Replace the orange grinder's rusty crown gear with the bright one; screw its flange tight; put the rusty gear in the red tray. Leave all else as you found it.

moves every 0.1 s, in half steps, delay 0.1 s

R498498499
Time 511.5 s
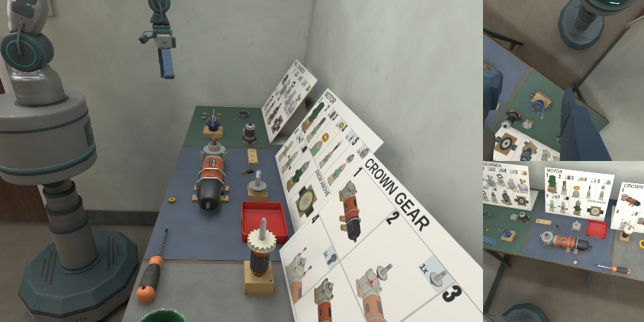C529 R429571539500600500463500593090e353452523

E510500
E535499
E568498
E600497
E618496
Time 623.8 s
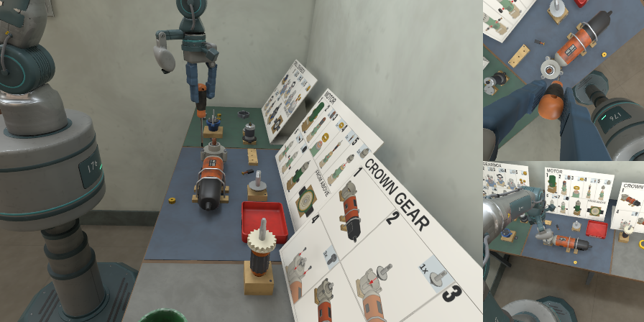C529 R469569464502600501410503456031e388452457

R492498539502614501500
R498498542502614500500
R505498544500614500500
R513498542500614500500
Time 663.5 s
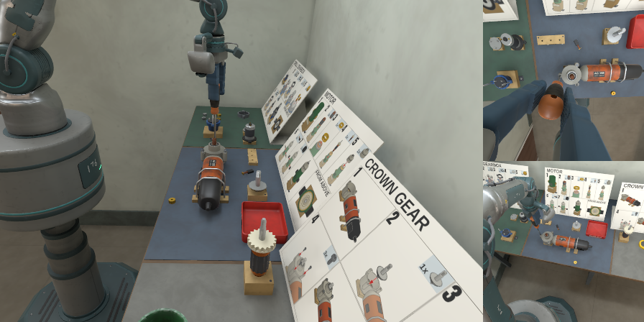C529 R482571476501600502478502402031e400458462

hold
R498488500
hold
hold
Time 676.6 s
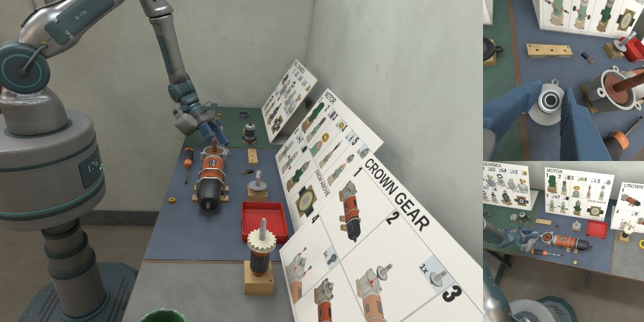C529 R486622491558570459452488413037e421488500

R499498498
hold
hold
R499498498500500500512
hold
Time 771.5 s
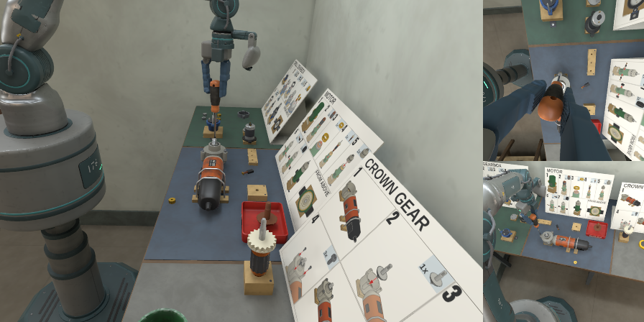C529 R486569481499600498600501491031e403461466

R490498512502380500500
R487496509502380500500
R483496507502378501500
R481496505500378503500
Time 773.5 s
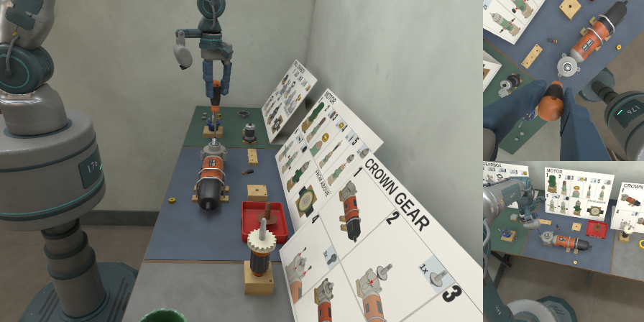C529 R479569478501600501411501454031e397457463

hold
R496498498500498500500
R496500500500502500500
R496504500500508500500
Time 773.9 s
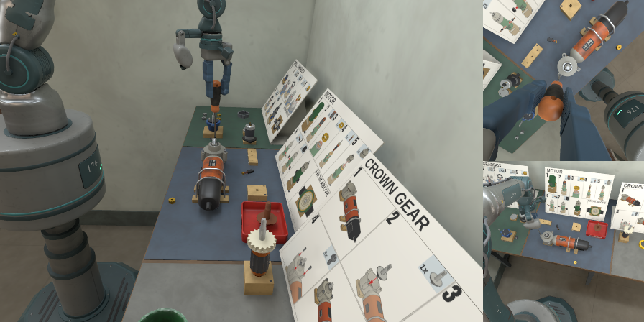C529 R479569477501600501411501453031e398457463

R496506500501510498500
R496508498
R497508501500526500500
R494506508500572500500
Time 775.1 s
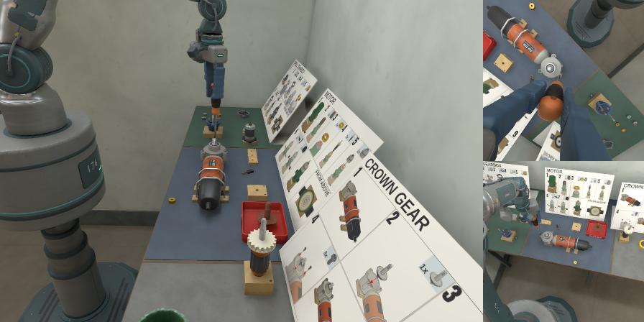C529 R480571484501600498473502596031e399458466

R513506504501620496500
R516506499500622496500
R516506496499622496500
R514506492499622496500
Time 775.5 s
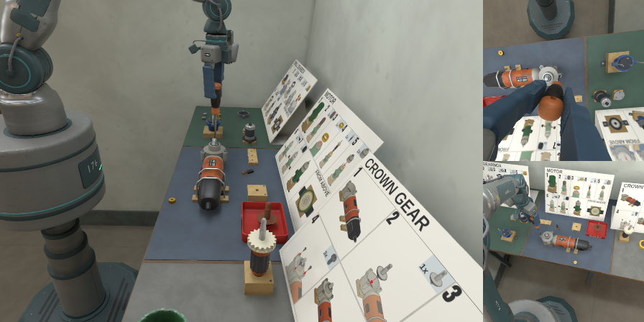C529 R482571484500600498546502589031e402459467

R512506489498622497500
R510506484497622497500
R506506483498622496500
R503506480499622497500
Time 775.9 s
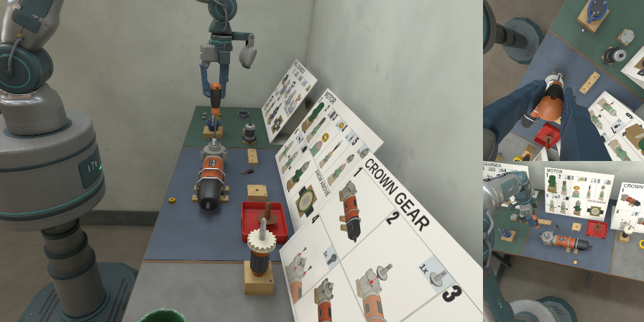C529 R485571482499600498597502522031e404461466

R500506480498622498500
R496506480498622500500
R492506484496620501500
R488506484497620499500
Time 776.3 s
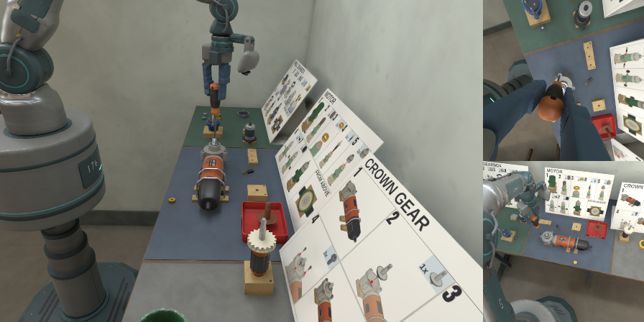C529 R486571478498600500573501432031e405461464

R488500487497596500500
R492490494499552502500
R496484498
hold
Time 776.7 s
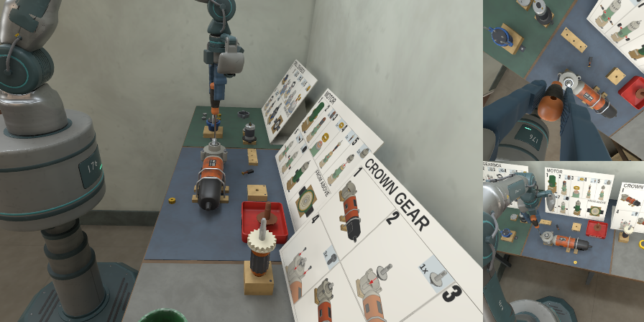C529 R485570477498600500537501407031e403460463

R499492502500474500500
R503496508500428500500
R505496513500392500500
R504498515501380498500
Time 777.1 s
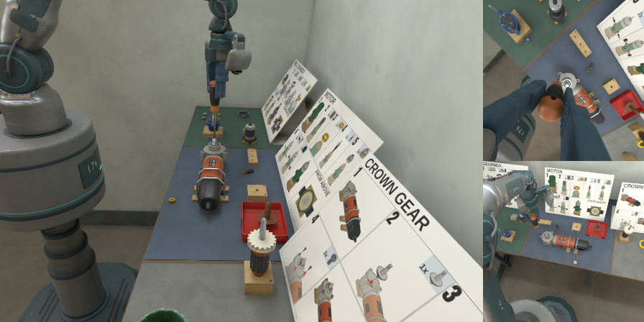C529 R485569478498600499565501424031e404460464

R501498516501378499500
R497498515503378501500
R494496514503380501500
R491496513502380500500
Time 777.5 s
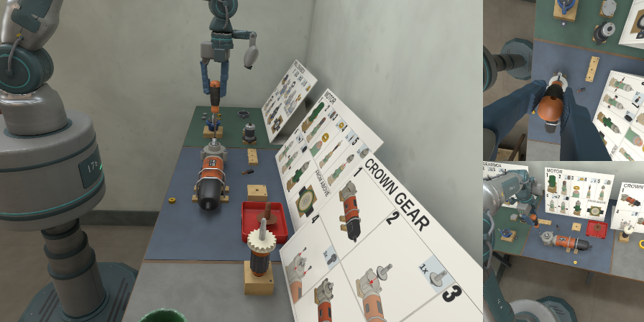C529 R486569482499600498599501512031e404461466

R486496512502378500500
R484496509502378501500
R482498506502378501500
R480498503501378501500
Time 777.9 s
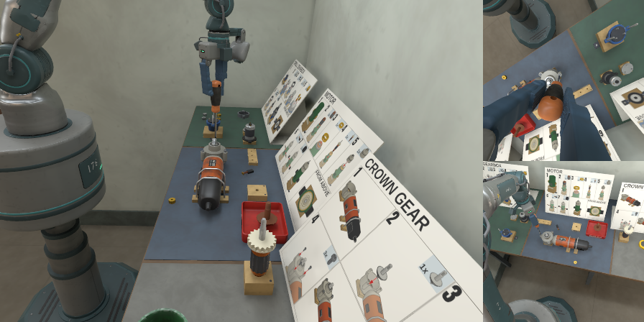C529 R483569484501600499554501584031e401459466

R481498500499378503500
R482498496499378503500
R483496490500378500500
R485496487502380500500
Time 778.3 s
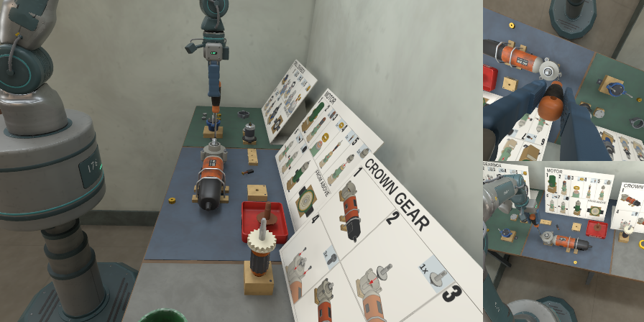C529 R480569484501600499481502598031e399458466

R486496485499380502500
R490498485499378502500
R493498483500378500500
R496498481500378500500
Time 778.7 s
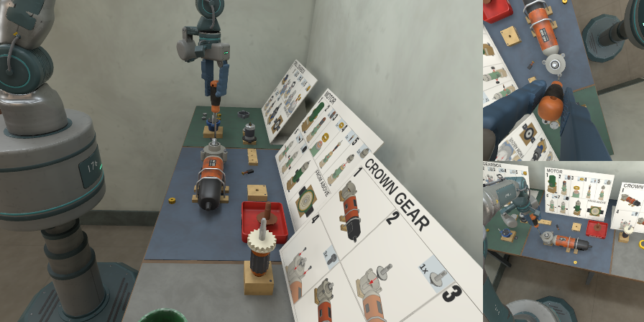C529 R478569481501600500408501539031e397457464

R501496482500378500500
R505496483500378500500
R506498488500404500500
R502498492498450499500
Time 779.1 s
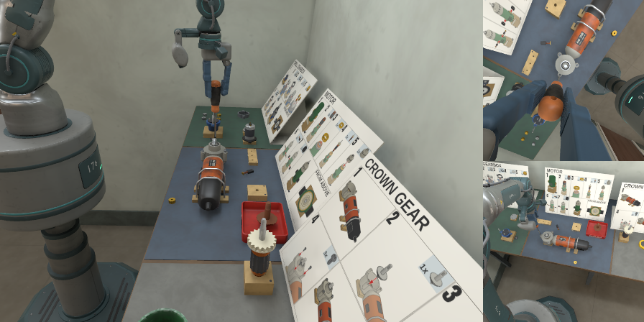C529 R479569478501600501408501460031e397457463

hold
hold
hold
R497500501502498501500
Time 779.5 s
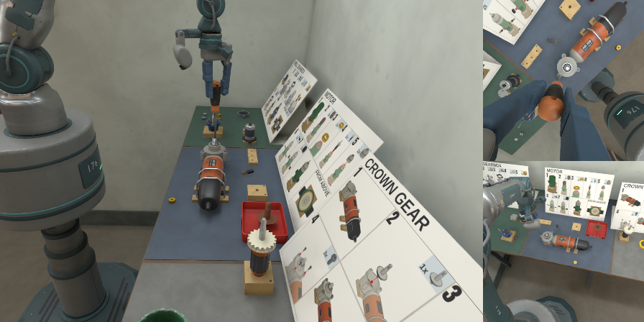C529 R479569477501600500411501454031e397457463

R496504503
R497508501501498498500
R497510501501508498500
R494508506501548498500
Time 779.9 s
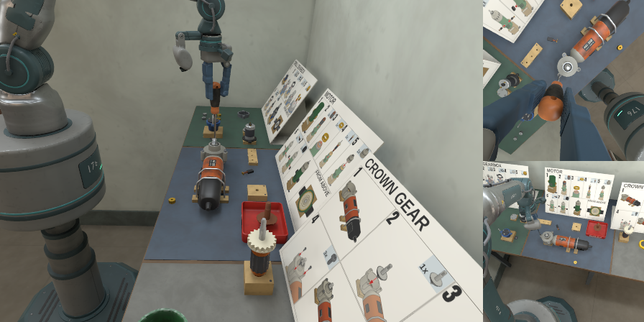C529 R479571477501600500412501453031e398457463

R492504512500592500500
R492504516501618498500
R495504517502622498500
R499504516504622498500
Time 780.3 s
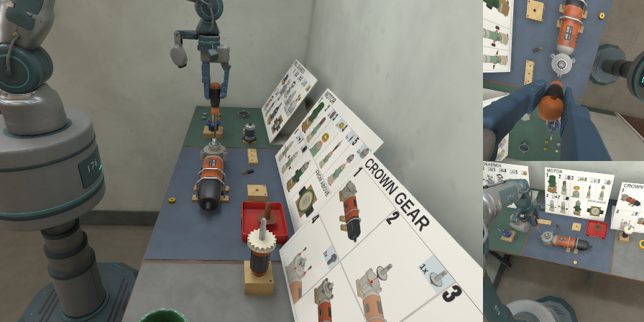C529 R477571481502600499404502527031e397457464

R504504515504624499500
R508504514504624498500
R509504513502622496500
R512504511501622496500
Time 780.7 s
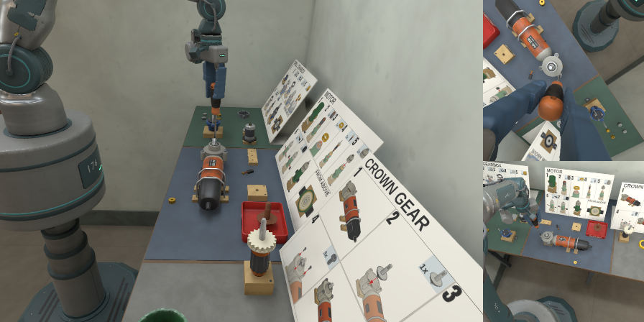C529 R479571483501600498449502586031e399458466

R515504507502624496500
R516504501503624496500
R514504498502624494500
R513504495499622494500
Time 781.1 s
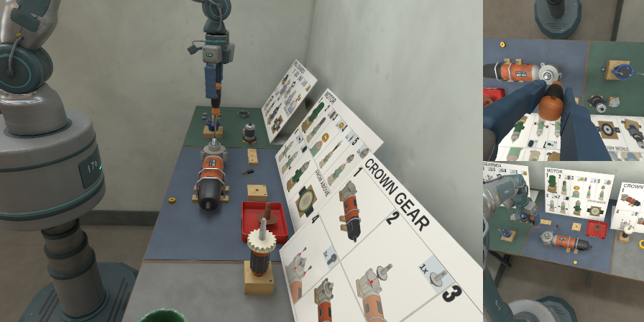C529 R482571485500600498544502590031e402460467

R514504493498622496500
R513504487500624497500
R510504485500624497500
R504504482499624497500
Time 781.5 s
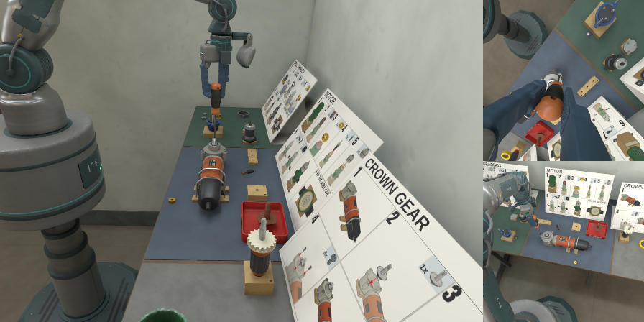C529 R485571483499600498597502524031e405461466

R502504482499624498500
R496504482498624498500
R494504483498622498500
R491504484499622498500
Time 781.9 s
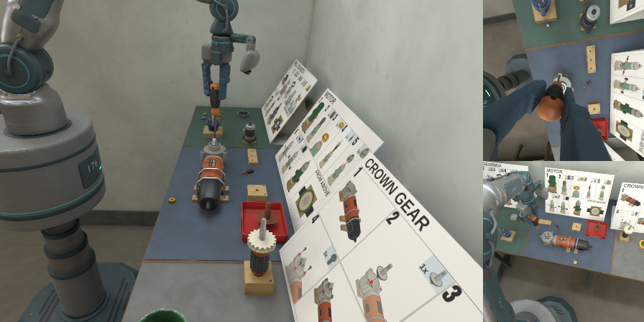C529 R486571479499600499581501441031e405461465

R488502487500616500500
R489494491500576500500
R493484496
R496482500
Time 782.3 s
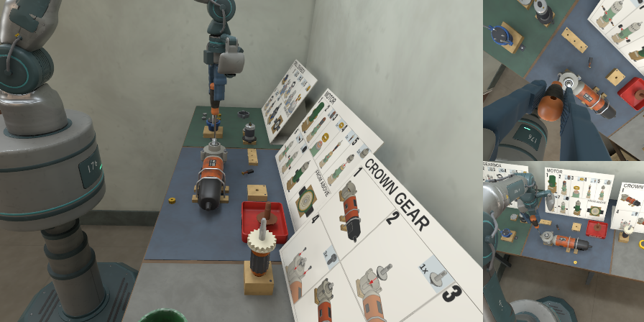C529 R484571477499600500538500408031e403460464

R497488501500494500500
R502496505500452500500
R507498509500408500500
R507498513502384501500
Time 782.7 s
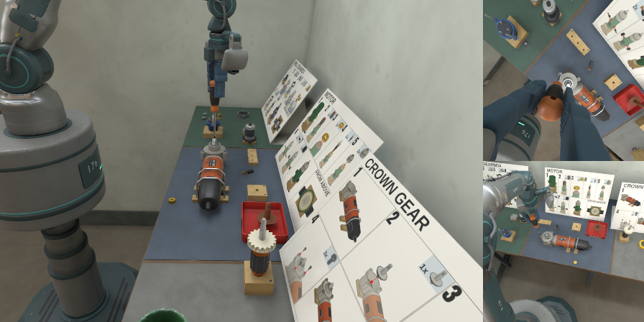C529 R485569478498600499566500425031e403460464

R503498515502380501500
R499496516502378499500
R497498517502378499500
R491496514502378500500
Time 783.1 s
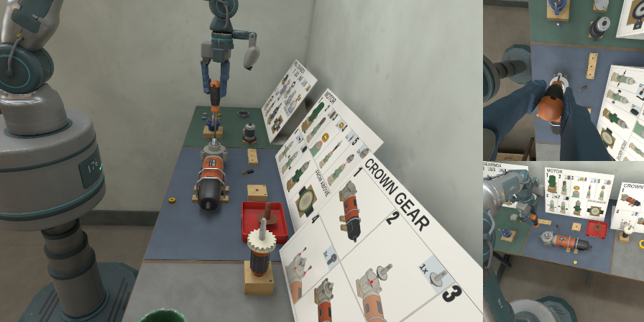C529 R486569482499600498600501501031e404461466

R488498512502380500500
R485496511502380500500
R485496508501378503500
R482498504499378502500
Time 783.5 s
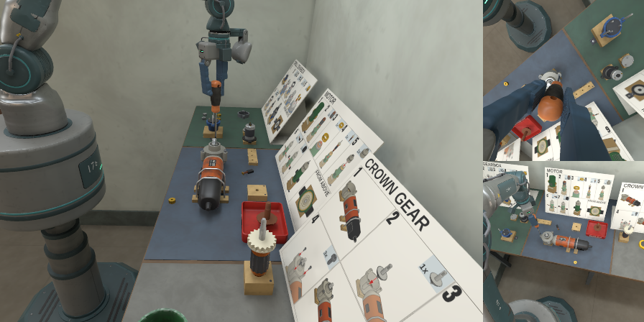C529 R484569484501600499572501570031e402460466

R480498501501378502500
R480496497501378502500
R482496494500378502500
R484498490500378502500
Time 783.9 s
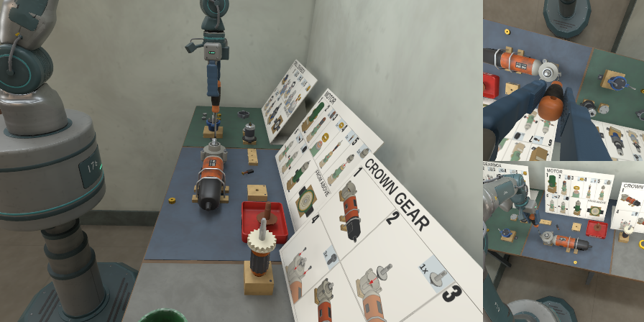C529 R480569484501600499481501598031e399458466

R484498487500378502500
R489496484500378500500
R493496483500378500500
R495498483500378500500
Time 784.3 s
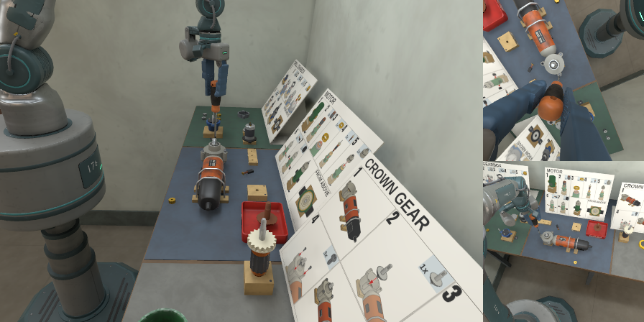C529 R478569482501600500418501558031e397457465

R499498482500378500500
R503496482500378500500
R505496484500386500500
R503498490500428500500
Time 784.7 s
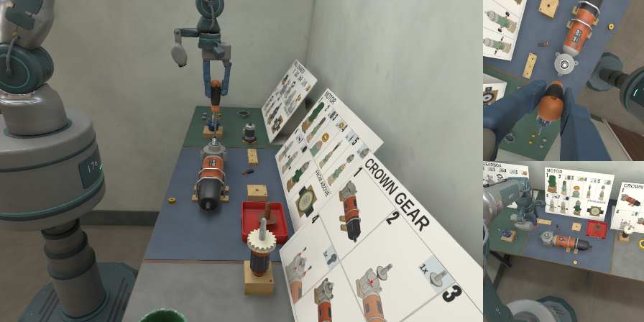C529 R478569479501600501403501475031e397457463

R499498496498472499500
hold
hold
R497502501500504500500
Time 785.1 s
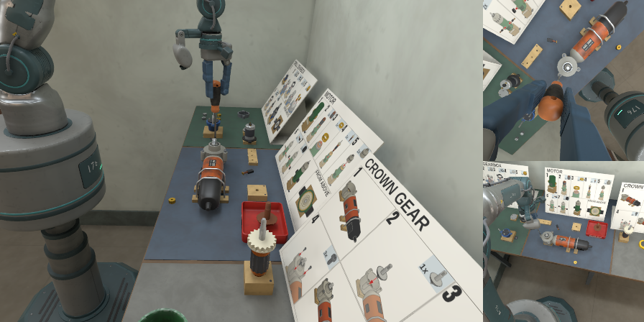C529 R479569478501600500411501454031e397457463

R498506499503508499500
R496510498503508499500
R496508500500512500500
R493510506500548500500
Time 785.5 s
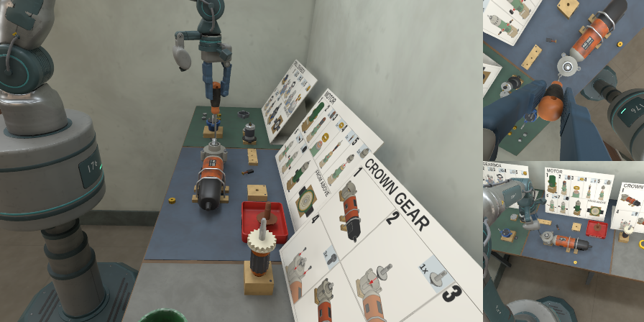C529 R479570478502600501409502458031e398457463

R493510512500592500500
R493510515500616500500
R496510516502622500500
R500510516502622500500
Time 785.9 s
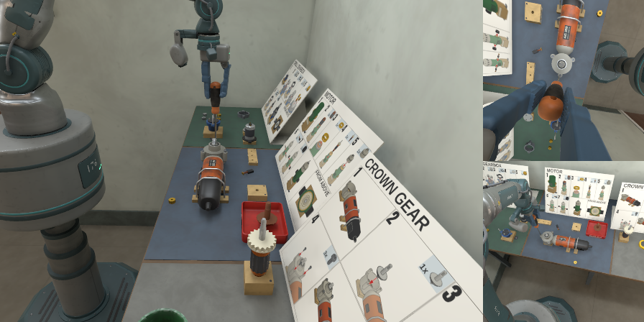C529 R478571481502600499405502532031e397457464

R501510516502622499500
R507510515502620499500
R508510512503620497500
R510510510504622498500
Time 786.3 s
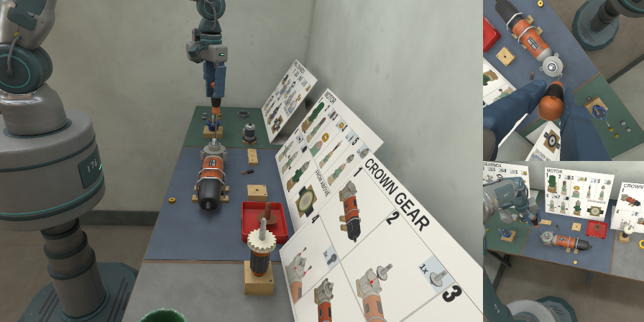C529 R479571483502600497453503588031e398458466

R512510507503622497500
R514510502503622496500
R514510499502622496500
R513510494503622495500
